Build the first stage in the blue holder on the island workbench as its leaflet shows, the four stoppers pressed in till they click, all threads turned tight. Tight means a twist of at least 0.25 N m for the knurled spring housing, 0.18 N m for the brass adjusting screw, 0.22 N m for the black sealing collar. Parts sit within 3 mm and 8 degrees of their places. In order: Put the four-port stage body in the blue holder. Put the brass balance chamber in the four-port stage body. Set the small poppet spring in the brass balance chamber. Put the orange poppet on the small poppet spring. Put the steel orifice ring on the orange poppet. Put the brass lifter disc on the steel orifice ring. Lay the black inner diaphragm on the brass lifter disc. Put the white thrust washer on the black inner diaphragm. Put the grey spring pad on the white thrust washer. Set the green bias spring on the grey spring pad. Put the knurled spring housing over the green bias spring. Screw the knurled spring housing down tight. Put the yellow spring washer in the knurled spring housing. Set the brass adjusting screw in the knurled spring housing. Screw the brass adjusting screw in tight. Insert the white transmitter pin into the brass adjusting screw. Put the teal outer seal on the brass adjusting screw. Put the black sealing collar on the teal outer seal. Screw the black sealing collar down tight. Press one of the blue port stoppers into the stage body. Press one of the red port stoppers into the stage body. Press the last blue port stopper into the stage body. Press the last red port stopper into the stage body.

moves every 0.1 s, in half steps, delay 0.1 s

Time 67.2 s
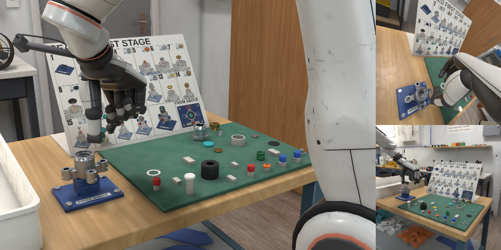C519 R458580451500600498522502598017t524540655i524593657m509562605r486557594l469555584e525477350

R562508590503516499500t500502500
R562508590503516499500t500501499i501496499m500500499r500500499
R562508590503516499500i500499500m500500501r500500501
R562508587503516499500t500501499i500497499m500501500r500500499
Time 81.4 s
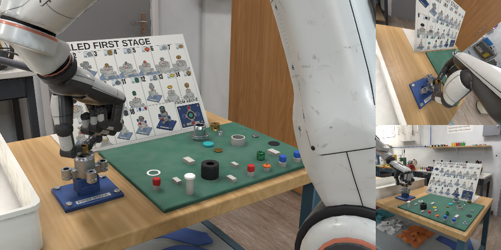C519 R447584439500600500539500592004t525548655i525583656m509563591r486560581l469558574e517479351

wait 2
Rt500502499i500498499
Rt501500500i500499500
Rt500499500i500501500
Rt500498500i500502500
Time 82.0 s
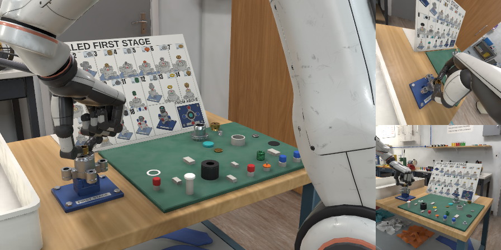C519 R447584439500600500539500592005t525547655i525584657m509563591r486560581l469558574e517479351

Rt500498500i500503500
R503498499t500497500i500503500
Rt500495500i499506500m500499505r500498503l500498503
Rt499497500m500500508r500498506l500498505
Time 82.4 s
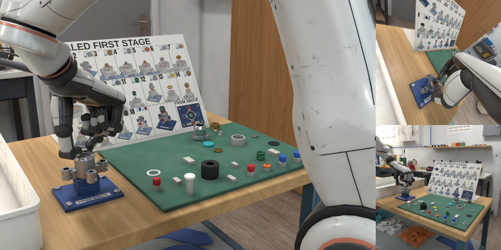C519 R447584439500600500539500592010t525544655i525587657m509563591r486560581l469558574e517479351

Rm500500509r500499505
Ri500502500m500500508r500500503
Rm500499506r500500503l501500502
Rm500500503l501500502
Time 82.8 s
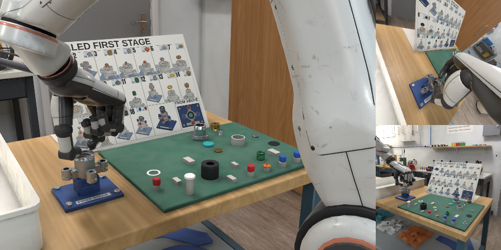C519 R447584439500600500539500592014t524541655i525592657m509562602r486558587l469556579e517479351

R503492499m500500502r500500503l501500502
R503478499r500500503l500500502
R507470497r500500503l500500502
R513472495l500500502
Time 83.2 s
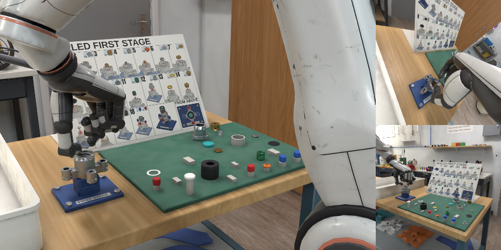C519 R447582439500600500539500592014t524541655i525592657m509562605r486558591l469556582e518479351

R516482494r500499502l501500502
hold
Rl501499501
hold
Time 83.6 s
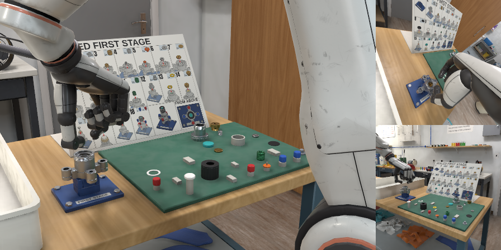C519 R450579438500600500539500592014t524541655i525592657m509562605r486557594l470556584e521478349

hold
hold
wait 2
R512488511t500504500i500495500
R525482524t500502499i500498499m500500499r500500499l500500499
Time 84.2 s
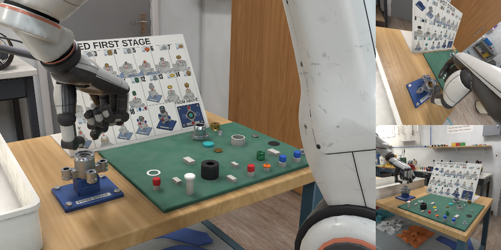C519 R450579438501600500539500592014t524542655i525592657m509562605r486557594l470555584e521478349

R544490546t500501500i500498500m499500500r499500500l500500501
R560506565t500499500i500499500l500500501
R572516575t500502499i500497499m500500498r500501498l500501498
R574518576t500502500i500498500m500500501r501500500l501500500
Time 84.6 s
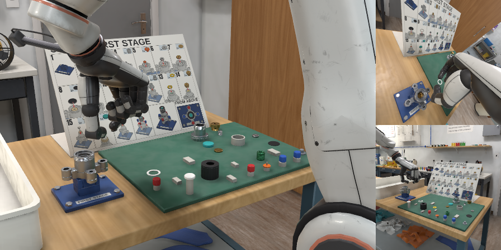C519 R460578450500600499539501592011t524543655i525589657m509562605r485557594l469555585e523477351

R573520578t500502499i500498499m501500500r500500499l501500500
R576520580t500501501i500500501m500500502r500500501
R576518580t500501500i500499500m499500500
R573518578m499500501r500500501
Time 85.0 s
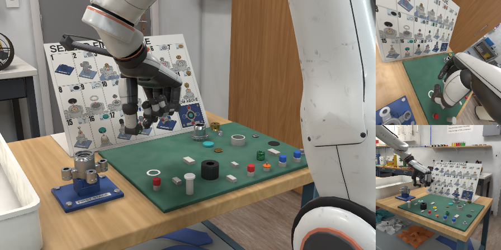C519 R475583467500600498538501592008t524546654i525588656m509562605r486557593l470556584e524478357

R575520579
R573520578504502501500
R573518578
R575520579
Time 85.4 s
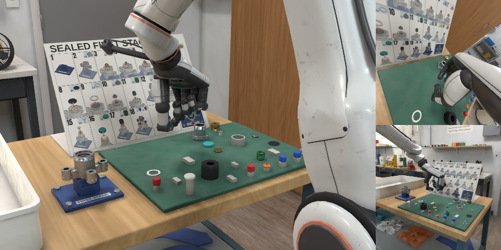C519 R491587484500600499539501592007t524546654i525588656m508561605r486557594l470556584e525481365

R575520579503502499500
R573520578
R573518578
R571520577
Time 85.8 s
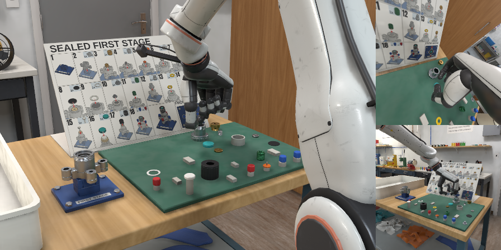C519 R506592501500600498539502592007t524546654i525588656m508561605r486557594l470556584e527486377

R571520577
R567524572
R551526553
R530524530
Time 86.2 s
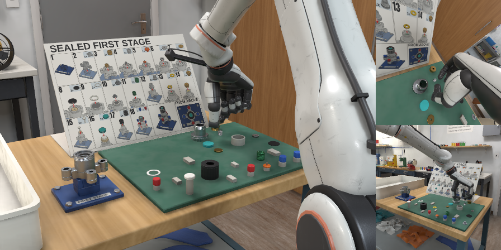C519 R521597517499600498539502592007t524546654i525588656m508561605r486557594l470556584e530493389

R514514512
hold
hold
hold
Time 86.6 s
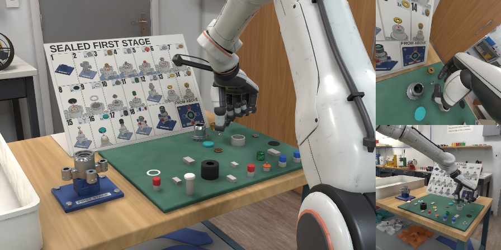C519 R524600520500600500540501592007t524546654i525588656m508561605r486557594l470556584e532496393

R498498499
hold
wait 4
R498498496
hold
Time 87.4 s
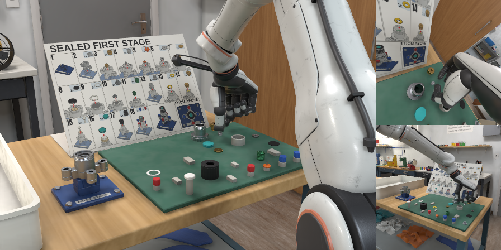C519 R523600520500600500540500592007t524546654i525588656m508561605r486557594l470556584e531496393

hold
hold
R491508499
R484518502
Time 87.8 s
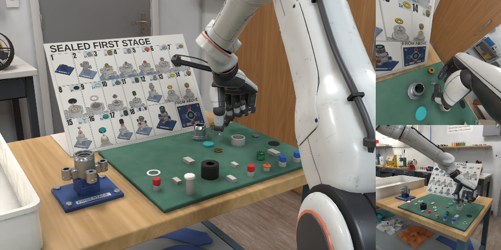C519 R523600520500600500540500592007t524546654i525588656m508561605r486557594l470556584e531496392

R487522501
R497516498
hold
hold
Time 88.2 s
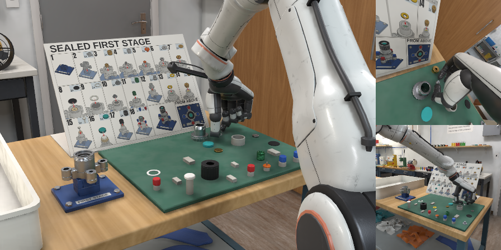C519 R521605520500600500540500592007t524546654i525588656m508561605r486557594l470556584e530498394

R501498498
hold
Ri501500500
hold
R499500497
Ri499500500
R499500497
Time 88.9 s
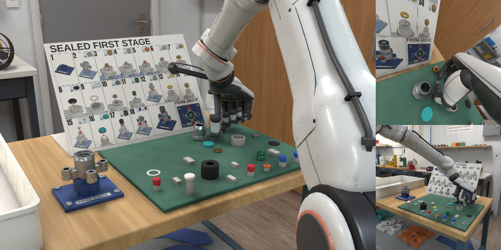C519 R521605520500600500540500592007t524546654i526588657m508562605r486557594l470556584e530498394

R501500498
hold
R501500498
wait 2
R499494497
R499490497
R501488498
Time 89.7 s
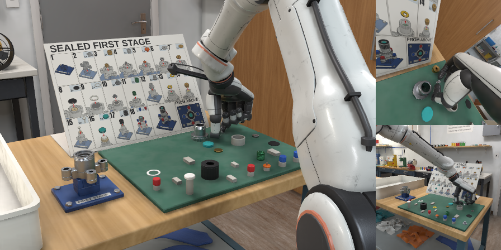C519 R521605520500600500540500592007t524546654i525588656m508562605r486557594l470556584e530498394

R501490498
R501492498500502500500
hold
hold
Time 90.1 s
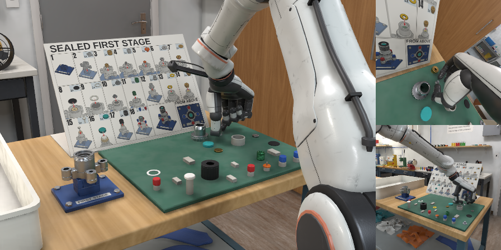C519 R521604520500600500540500592007t524546654i525588657m508562605r486557594l470556584e530497394

hold
Rt500504500i500495500
hold
Ri500495500
Rt500503501i501495500
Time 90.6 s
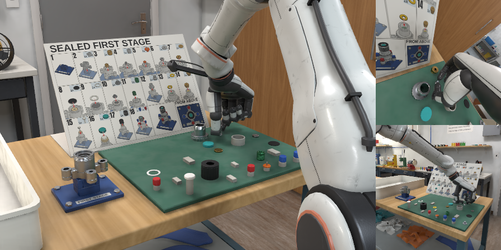C519 R521604520500600500540500591002t524550654i525585657m509561605r486557594l470556584e530497394

Ri501495500
Rt500503500i501494499
Rt500504500i500494500
Rt500500499i500499499
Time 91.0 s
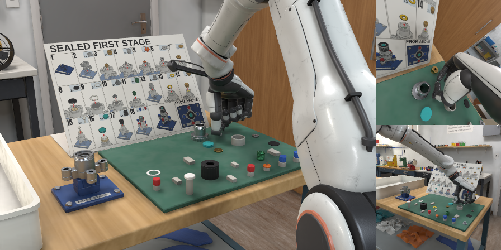C519 R521603520500600500540500591000t524552655i526579657m509561605r486557594l470556584e530497394

Rt500501498i500498498m500500497r500500497l500500498
Rm500500496r500500496l500500496
Rt500503499i500497499m500500495r500500496
Rm500500495r500500496l501501496
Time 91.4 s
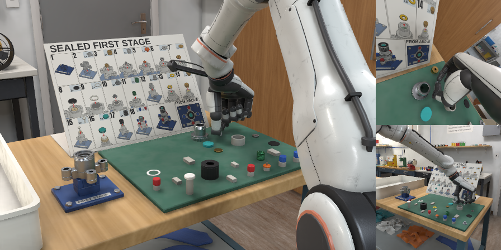C519 R521603520500600500540500591000t524552654i526578656m509562601r486557590l470556581e530497394

Rm500500496r500501496
Rt501503499m500501496l500501497
Rr500501498
R499490497r499502498
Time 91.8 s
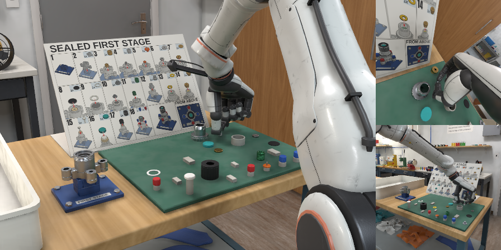C519 R521603520500600500540500591000t524552655i526578657m509562596r486557586l470557578e530497394

R498472496
R488448485
R472434467
R455440445
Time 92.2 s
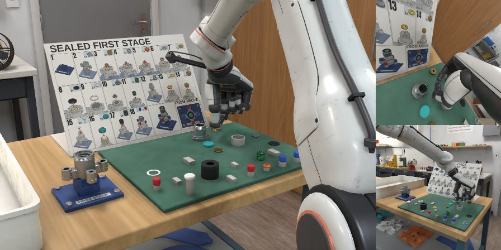C519 R519596518500600500540500591000t524552655i526578657m509563596r486559585l469557577e530495391

R442456432498498499500
R436468423
R431478420
R431482420
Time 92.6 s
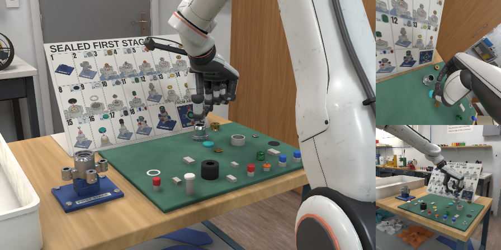C519 R507587504500600501540499592000t524552655i526578657m509563596r486559585l469557577e528487379

R433484421
R432482418
R432482418
R432482418
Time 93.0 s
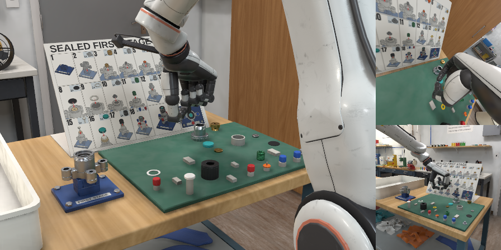C519 R492583487500600501540499592000t524552655i526578657m509563596r486559585l469557577e526482368

R431482420
R433482421497498501500
R431482420
R432484418
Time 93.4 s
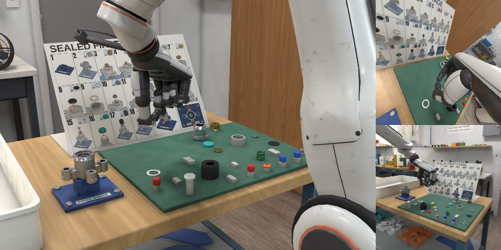C519 R477579470500600501539499592000t524552655i526578657m509563596r486559585l469557577e525479359

R433482421
R434484422
R433484421
R433490421
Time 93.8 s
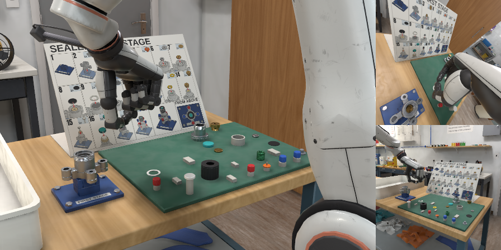C519 R461575451500600502539498592000t524552655i526578657m509563596r486559585l469557577e524477351

R435498425
R449510439
R468526462
R486528481496498502500
